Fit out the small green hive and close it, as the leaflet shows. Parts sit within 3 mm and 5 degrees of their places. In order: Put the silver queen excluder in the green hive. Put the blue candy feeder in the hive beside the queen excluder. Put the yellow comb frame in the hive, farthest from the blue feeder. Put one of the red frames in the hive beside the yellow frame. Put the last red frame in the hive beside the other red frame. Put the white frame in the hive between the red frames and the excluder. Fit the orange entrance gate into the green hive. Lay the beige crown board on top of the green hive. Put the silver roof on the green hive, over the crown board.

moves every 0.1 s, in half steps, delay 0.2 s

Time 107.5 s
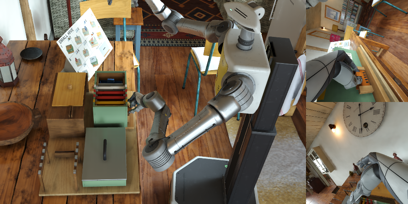C542 R478704650507537407403482486104t509490633i525612635m507613635r489613631e545762710 L490829598442581501508507401003t516462634i518435635m507451568r489454560e522782485

hold
Lt501490497i501510497
Lt500497499i500503499
Lt500501500i500499500
hold
Lt500501500
Lt500501500i500499500
Lt500503500i500497500
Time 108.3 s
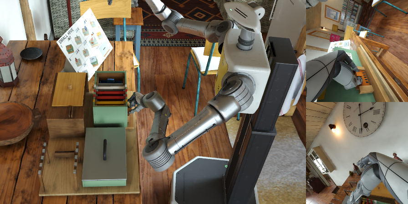C542 R478704650507537407403482486104t509490633i525612635m507613635r489613631e545762710 L489829598442581501508507401005t516464634i517433635m507451568r489454560e522782485

Lt499509500i500492500m500501503r500501503
L501498498t498512500i499492500m500501506r500501506
Lt498513500i499496500m499502508r500501506
Lt498511500i499499500m499500507r500501506
Lm500500505r500501505
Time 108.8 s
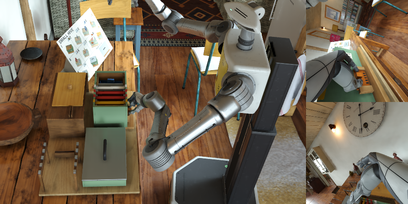C542 R478704650507537407403482486104t509490633i525612635m507613635r489613631e545762710 L490829598442581501508507401015t515471633i517426635m507453574r489455565e522782485

L502494496t498509501r500501504
L511470496t498510502i499497501m500500502r500501502e487476500
L520440496t499502501i500502500
L517412497t500492499i501509498m500500498r500500498
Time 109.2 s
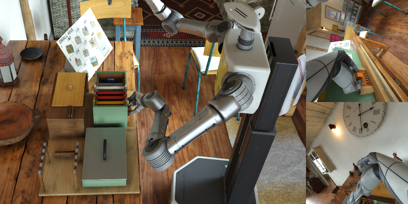C542 R478704650507537407403482486104t509490633i525612635m507613635r489613631e545762710 L490826598442581501508507401020t514475633i516425635m507453579r489456571e521781485

L509394500t502483497i502514496m500500496r500500497
L495386502498498499500t500499500i499496500m500500501r500500501
L478392505499494497500i499491502
L445418514500488496500e462424525
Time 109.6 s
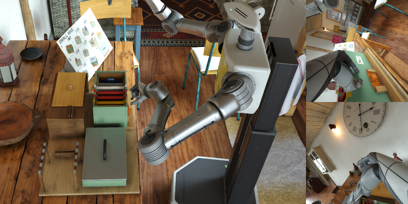C542 R478704649507537407403482486104t509490633i525612635m507613635r489613631e545762710 L492806598442581501508507401007t516466632i517434633m507453577r489456569e514768485

L416448521501484494500
L398474526501480494500
L391490527501480494500
L391498527501478494500
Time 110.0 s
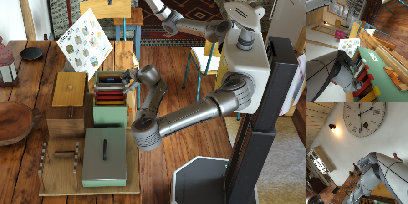C542 R478704650507537407403482486104t509490633i525612635m507613635r489613631e545762710 L476794602446584495519506402018t515473634i517425635m507453580r489456571e508755492

L389498526502478495500e480486557
L389498526502478495500
L389498526501478494500
L389498526501480494500
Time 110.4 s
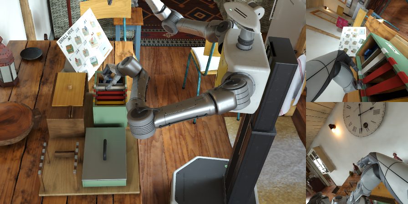C542 R478704650507537407403482486104t509490633i525612635m507613635r489613631e545762710 L455794607451586488533505406018t515473634i517425635m507453580r489456571e504753500

L389500526502480495500
L389502522502480496500
L391506518502482496500
L407510510
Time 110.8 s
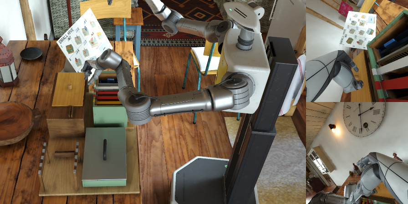C542 R478704650507537407403482486104t509490633i525612635m507613635r489613631e545762710 L429794613460590481548503413018t515473634i517425635m507453580r489456571e501749521

L429514501501496503500e504498563
L460510495e502498538
L485506493
hold
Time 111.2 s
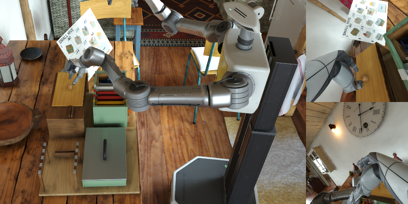C542 R478704650507537407403482486104t509490633i525612635m507613635r489613631e545762710 L414797614462590479553503415018t515473634i517425635m507453580r489456571e501747533

hold
hold
hold
hold
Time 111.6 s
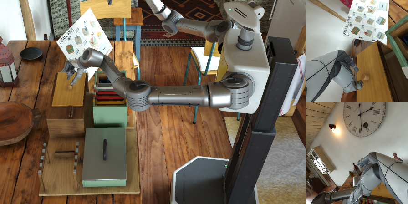C542 R478704650507537407403482486104t509490633i525612635m507613635r489613631e545762710 L413797614461590479553503415018t515473634i517425635m507453580r489456571e501747533

hold
L505498498
hold
L503498497
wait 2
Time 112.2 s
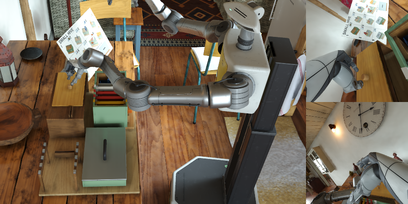C542 R478704650507537407403482486104t509490633i525612635m507613635r489613631e545762710 L413797614461590479553503415018t515473634i517425635m507453580r489456571e501748533

L494510495501498498500
L485522493
L489528495
L499524497
L503522497
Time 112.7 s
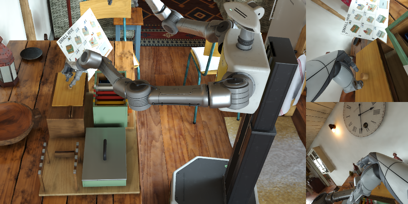C542 R478704650507537407403482486104t509490633i525612635m507613635r489613631e545762710 L411800613462590479553503415018t515473634i517425635m507453580r489456571e501749535

L503520497
L503512497
hold
hold
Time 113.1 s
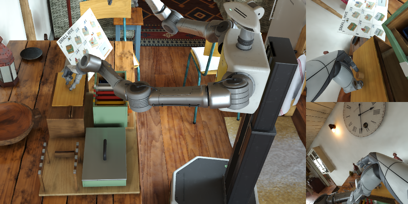C542 R478704650507537407403482486104t509490633i525612635m507613635r489613631e545762710 L411806613462590479553503415018t515473634i517425635m507453580r489456571e502752536

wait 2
Lt500499500i500501500
Lt501496500i500505500
hold
Lt501496501i500505500
Li500505500
Lt500497500i500505500
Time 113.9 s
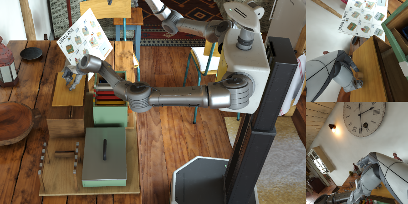C542 R478704650507537407403482486104t509490633i525612635m507613635r489613631e545762710 L411806613462590479553503415013t515470634i517429635m507453580r489456571e502752536

Lt501495500i500505500
Lt501494500i500500499
Lt500497499i500504499
Lt500493497i501509497m500500498r500500498
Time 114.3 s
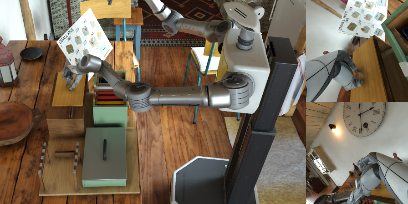C542 R478704650507537407403482486104t509490633i525612635m507613635r489613631e545762710 L411805613462590479553503415008t516468635i517433636m507453580r489456571e502752536

Lt501489496i503515496m500500496r500500497
Lt501488496r500500497
L503496497t501487497i502513496m500500497r500500497
L503484497t501487497m500500497r500500497
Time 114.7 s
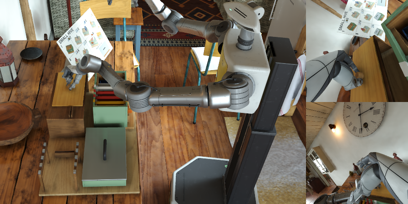C542 R478704650507537407403482486104t509490633i525612635m507613635r489613631e545762710 L411806613462590479553503415007t516467634i517435635m507453577r489456569e502752536

L505466498t501487496m500500497r500500497
L515444496t501487496m500500497r500499497
L531434494t501487496m500500497r500499497
L561452493t501488496m500500497r500499497
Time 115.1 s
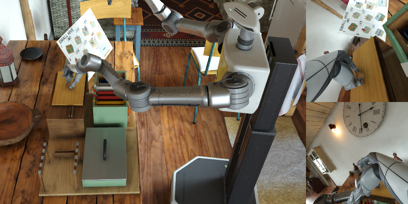C542 R478704650507537407403482486104t509490633i525612635m507613635r489613631e545762710 L412802614462590479553503415006t516466634i517435635m507453574r489456565e501749534

L588476490t501488496m500500497r500499497e496496441
L602494488t501488496m500499497
L604498488t501487497r500499498
L606502489t501487497r500499499
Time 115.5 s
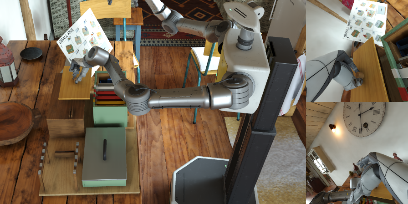C542 R478704650507537407403482486104t509490633i525612635m507613635r489613631e545762710 L425793612461590479553504415007t516466634i517435635m507453570r489455561e500748522

L605502491t501487497
L606502494t501487496
L604504495t501487496e504510482
L587506498t501487496
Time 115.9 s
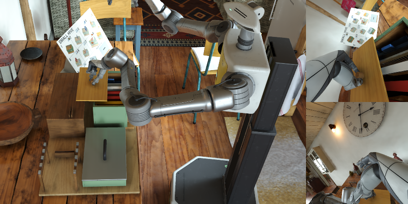C542 R478704650507537407403482486104t509490633i525612635m507613635r489613631e545762710 L444794611461590480553504415007t516466634i517435635m507452568r489454560e501751515

L566506500t501488496
L539506500t501488496
L518502499t501488496
Lt501487497
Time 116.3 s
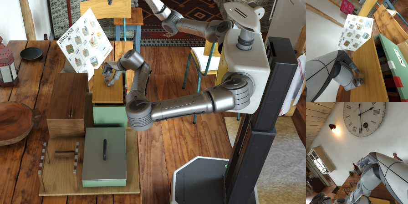C542 R478704650507537407403482486104t509490633i525612635m507613635r489613631e545762710 L461795611461590480553504415007t516466634i517435635m507452568r489454560e502754511

L503498497498500499500t501488497
Lt501488497
Lt501487496
L501498498t501487496
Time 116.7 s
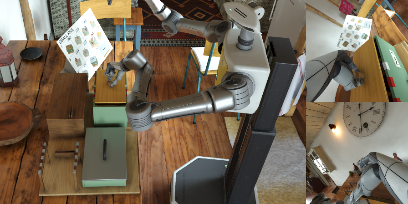C542 R478704650507537407403482486104t509490633i525612635m507613635r489613631e545762710 L463796611462590479553503415007t516466634i517435635m507452568r489454560e502754512

L501508498503500499500t501487496
L500518500504502500500t501488497
L501522498t501488497
L501518498502500501500t501488497
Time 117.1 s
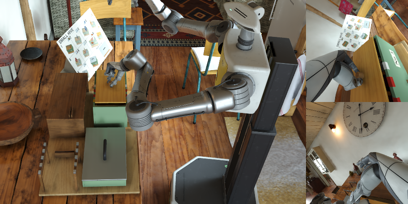C542 R478704650507537407403482486104t509490633i525612635m507613635r489613631e545762710 L463797611462590479553503415007t516466634i517435635m507452568r489454560e503756511

Lt501487496
Lt501487496
Lt501487496
Lt501488497
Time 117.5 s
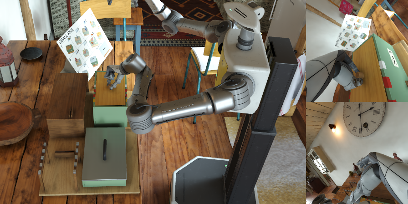C542 R478704650507537407403482486104t509490633i525612635m507613635r489613631e545762710 L463800611462590481553504415007t516466634i517435635m507452568r489454560e503758511

L502498496t501488497
Lt501488496
Lt501487496
Lt501487496
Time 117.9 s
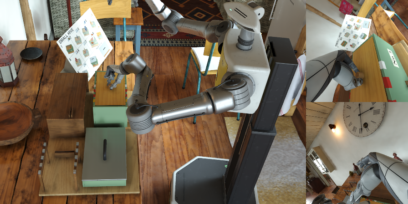C542 R478704650507537407403482486104t509490633i525612635m507613635r489613631e545762710 L463800611462590481553504415007t516466634i517435635m507452568r489454560e503758511

Lt501488497
Lt501488497
Lt501488497
Lt501487496
L501498498t500494498i501506498
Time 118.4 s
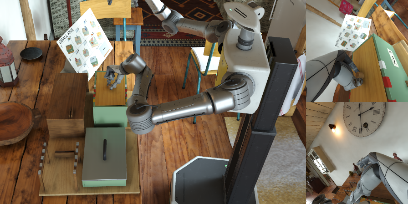C542 R478704650507537407403482486104t509490633i525612635m507613635r489613631e545762710 L463800611462590481553504415007t516466634i517435635m507452568r489454560e503758511

Lt500501500i500501500
Li500499500
hold
Lt500501500i500499500
Li500499500
Lt500504500i500496500
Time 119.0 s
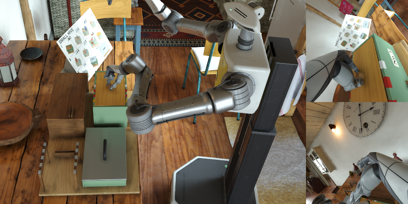C542 R478704650507537407403482486104t509490633i525612635m507613635r489613631e545762710 L463800611462590481553504415011t515469634i517433636m507452568r489454560e503758511

L502498496t500503500
Lt500501500i500497500m500501503r500501504
Li499498500m500500506r500503507
L503486499m500500506r500503507
L503466499m499500508r500501506
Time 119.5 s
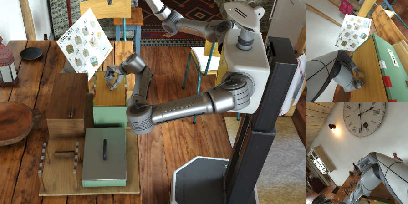C542 R478704650507537407403482486104t509490633i525612635m507613635r489613631e545762710 L463800611462590481553504415015t515471634i517429636m507452570r489455562e503758511

L501450498r500500504
L502450496m500501504r500500503
L502462496m500500502
L503478499
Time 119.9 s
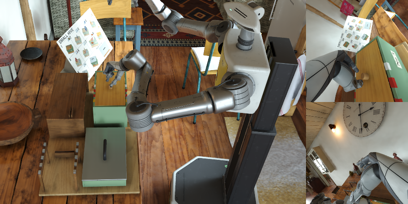C542 R478704650507537407403482486104t509490633i525612635m507613635r489613631e545762710 L463792611462590481553504415015t515471634i516428636m507453579r489457570e502753511

hold
hold
hold
hold
hold
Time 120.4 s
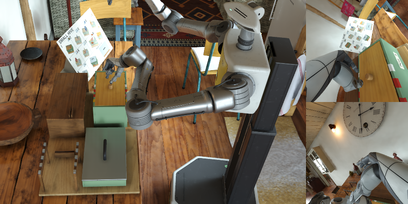C542 R478704650507537407403482486104t509490633i525612635m507613635r489613631e545762710 L463790611462590481553504415015t515471634i516428636m507453580r489457571e502751511

hold
L503498499
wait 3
Lt500501500i500498500m500500501
Lt498509502i500488502m499501510r500501506
Lt496523502i502476502m498487536r499498528
Lt495532500i506468500m499455551r499477552
Lt496528497i508474497m499439540r499441551
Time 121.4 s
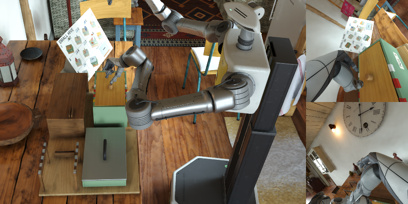C542 R478704650507537407403482486104t509490633i525612635m507613635r489613631e545762710 L463790611462590481553504415024t514476636i516419637m506454587r489458575e502752511

Lt497517497i506485497m502449517r501440529
L503498497t499508498m502478501r501461507
Lm501491499r501483499
Lr500490499
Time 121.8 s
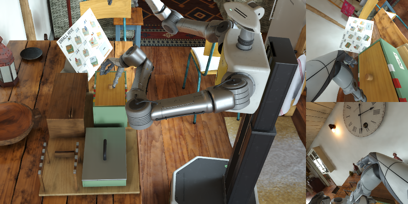C542 R478704650507537407403482486104t509490633i525612635m507613635r489613631e545762710 L463790611462590481553504415102t509509633i524390636m506392636r488400633e502752511

L501494483504496500500t500497501i500503501m500504501r500502499e501498487
L501490454508486502500t501493501i500507501m500509501r500509499e507502461
L498488427513476501500t501491500i500510500m500512500r500510500
L494494407515470500500t502490500i500510500m500511500r500509500
